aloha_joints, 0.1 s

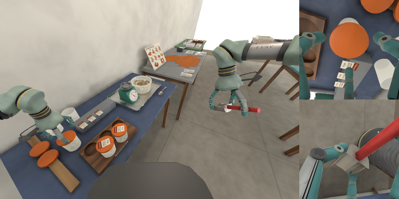R joints 128 40 -132 90 -111 130 46, 445 -370 1048, -36 -31 -88, -55 83 -7, 89, tips 0 -11 147, 68 41 144, -54 42 145. L joints 86 80 -86 114 -127 110 106, 384 442 906, 0 1 -100, -29 96 1, 92, tips 0 54 146, 47 -27 146, -47 -27 146. Torso joints 325. Base. Head 0 40. Camera 110 1 1369, 76 0 -65, 0 -100 0
[1.498, 1.393, -1.502, 1.993, -2.215, 1.923, 1.846, 0.65, 0.000, 0.054, 0.146, 0.047, -0.027, 0.146, -0.047, -0.027, 0.146, 2.225, 0.698, -2.311, 1.562, -1.942, 2.277, 0.795, 0.63, 0.000, -0.011, 0.147, 0.068, 0.041, 0.144, -0.054, 0.042, 0.145, 0.325, 0.000, 0.000, 0.000, 0.000, 0.699]

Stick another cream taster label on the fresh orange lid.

[1.505, 1.379, -1.502, 1.988, -2.221, 1.935, 1.841, 0.64, 0.000, 0.052, 0.146, 0.045, -0.026, 0.146, -0.045, -0.026, 0.146, 2.226, 0.698, -2.312, 1.563, -1.942, 2.278, 0.794, 0.53, 0.000, 0.012, 0.133, 0.066, 0.031, 0.146, -0.048, 0.021, 0.147, 0.325, 0.000, 0.000, 0.000, 0.001, 0.699]
